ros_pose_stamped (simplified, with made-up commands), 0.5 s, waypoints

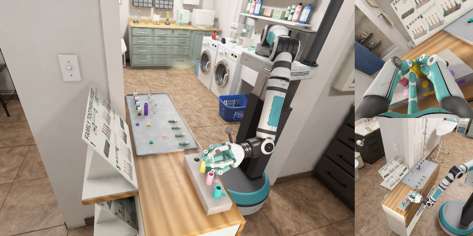R 660 442 88, 98 -8 -17, -17 -1 -99, 24, tips 0 -13 145, 18 -6 146, 17 17 145, -17 16 145, -17 -6 147. Base. Camera 1023 910 632, -36 -77 -53, -93 37 9
pose: {position: {x: 0.6600, y: 0.4416, z: 0.0879}, orientation: {x: -0.524, y: 0.558, z: -0.480, w: 0.430}}
gripper: {position: 0.0238}
thumb: {thumb_x: 0.0000, thumb_y: -0.0126, thumb_z: 0.1455}
index: {index_x: 0.0183, index_y: -0.0055, index_z: 0.1462}
middle: {middle_x: 0.0166, middle_y: 0.0167, middle_z: 0.1451}
ring: {ring_x: -0.0168, ring_y: 0.0164, ring_z: 0.1448}
little: {little_x: -0.0171, little_y: -0.0057, little_z: 0.1467}
base: {forward: 0.0000, left: 0.0000, turn_left: 0.000}

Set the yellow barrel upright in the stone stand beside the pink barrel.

pose: {position: {x: 0.6601, y: 0.4418, z: 0.0884}, orientation: {x: -0.520, y: 0.559, z: -0.478, w: 0.434}}
gripper: {position: 0.0442}
thumb: {thumb_x: 0.0000, thumb_y: -0.0299, thumb_z: 0.1455}
index: {index_x: 0.0293, index_y: -0.0099, index_z: 0.1461}
middle: {middle_x: 0.0215, middle_y: 0.0267, middle_z: 0.1461}
ring: {ring_x: -0.0217, ring_y: 0.0269, ring_z: 0.1458}
little: {little_x: -0.0291, little_y: -0.0101, little_z: 0.1458}
base: {forward: -0.0003, left: -0.0003, turn_left: 0.000}
